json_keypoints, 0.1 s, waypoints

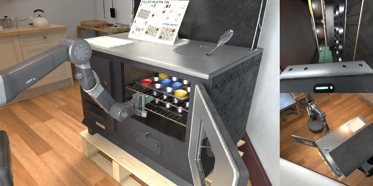R 862 165 773, 96 27 0, 0 0 -100, 0. Base. Camera 249 -758 1294, 46 79 -40, 86 -51 0
{"arm": {"points": [746.2, 132.9, 773.2, 861.8, 164.9, 783.0, 861.8, 164.9, 763.0]}, "base": [0.0, 0.0, 0.000]}

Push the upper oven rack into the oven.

{"arm": {"points": [754.8, 135.1, 772.4, 870.4, 167.1, 783.2, 870.5, 167.2, 762.7]}, "base": [-0.7, -0.4, 0.000]}
